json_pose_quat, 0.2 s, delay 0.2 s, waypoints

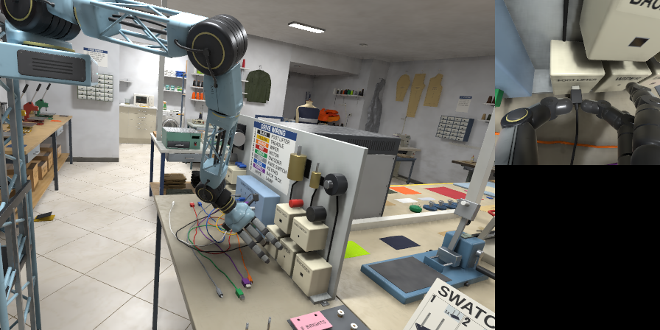R 714 -193 66, 69 -23 -69, -17 -97 16, 12, tips 0 -20 158, 30 94 176, 0 15 161, -30 94 176. Base. Camera 230 -982 565, 43 87 -24, 90 -41 11
{"arm": {"position": [0.714, -0.193, 0.066], "rotation": [0.106, 0.917, -0.051, 0.381], "gripper": 0.012, "thumb": [0.000, -0.020, 0.158], "index": [0.030, 0.094, 0.176], "middle": [0.000, 0.015, 0.161], "ring": [-0.030, 0.094, 0.176]}, "base": [0.000, 0.000, 0.000]}

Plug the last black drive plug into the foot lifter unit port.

{"arm": {"position": [0.727, -0.196, 0.068], "rotation": [0.112, 0.915, -0.054, 0.383], "gripper": 0.001, "thumb": [0.000, -0.001, 0.147], "middle": [0.000, -0.015, 0.139], "ring": [-0.030, 0.094, 0.177]}}
